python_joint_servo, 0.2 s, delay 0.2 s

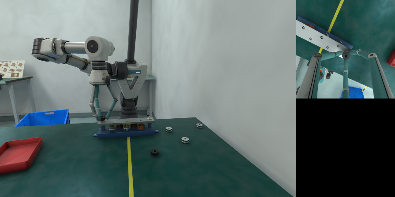R joints 146 57 -115 115 110 -89 158, 609 -284 87, 0 0 -100, -26 -97 0, 25, tips 0 -18 200, 18 10 200, -16 10 200. Torso joints 119. Base. Camera 1295 -349 329, -90 37 -24, 38 93 0
arm.servo_j([2.555, 0.993, -2.001, 2.008, 1.921, -1.546, 2.765])
arm.gripper.move(0.025)
arm.move_thumb(0.000, -0.018, 0.200)
arm.move_index(0.018, 0.010, 0.200)
arm.move_middle(-0.016, 0.010, 0.200)
torso.move(0.119)
base.move(0.000, 0.000, 0.000)

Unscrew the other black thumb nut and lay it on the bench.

arm.servo_j([2.552, 0.997, -1.997, 2.008, 1.921, -1.545, 2.752])
arm.gripper.move(0.007)
arm.move_thumb(0.000, -0.010, 0.197)
arm.move_index(0.005, 0.003, 0.196)
arm.move_middle(-0.005, 0.003, 0.196)
